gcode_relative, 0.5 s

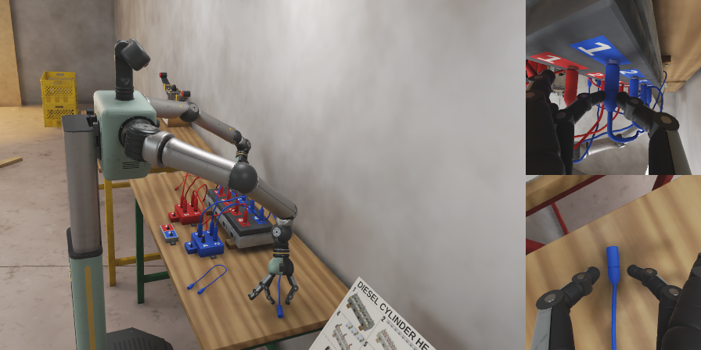R 476 -544 46, -17 -49 -86, -93 38 -3, 34, tips 0 -27 145, 23 101 131, 0 25 146, -23 103 129. L 602 197 158, -41 -73 -55, 86 -50 2, 10, tips 0 11 143, 23 -77 145, 0 -16 146, -23 -81 144. Base. Camera -190 -1623 1026, 42 82 -38, 90 -42 9

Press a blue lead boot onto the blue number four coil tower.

T1 G91 G1 X-1.1 Y0.6 Z-28.9 A0.2 B0.1 C0.0 S34.3
T2 G91 G1 X0.0 Y0.0 Z0.0 A0.0 B0.0 C0.0 S0.2
